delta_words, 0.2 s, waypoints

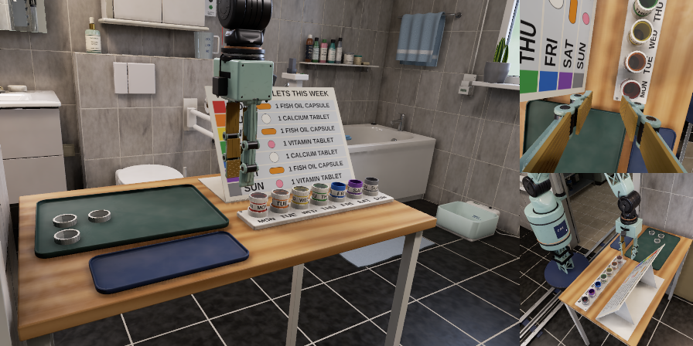R -30 256 816, 2 100 1, 51 0 -86, 54. Camera 356, 2 30 95, 100 -6 0

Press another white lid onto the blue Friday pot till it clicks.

R left 54 down 1 near 15 tipleft 1
